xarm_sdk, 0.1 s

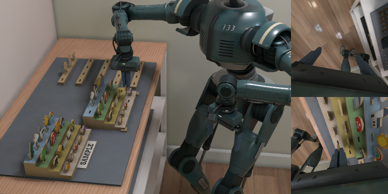R 366 -260 109, -1 0 -100, 62 -78 0, 4. L 369 282 130, 0 0 -100, 0 -100 0, 110. Base. Camera 1393 1149 1129, -53 -66 -53, -77 64 -2
right.set_servo_cartesian([365.8, -260.4, 109.1, -179.9, 0.5, 38.3])
right.set_gripper_position(28)
left.set_servo_cartesian([368.9, 282.5, 129.9, 180.0, 0.0, 0.0])
left.set_gripper_position(850)
base.move(0.0, 0.0, 0.0)

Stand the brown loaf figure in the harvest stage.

right.set_servo_cartesian([364.1, -254.5, 71.1, -179.9, 0.5, 41.3])
right.set_gripper_position(0)
left.set_servo_cartesian([368.9, 282.3, 130.2, 180.0, 0.0, 0.1])
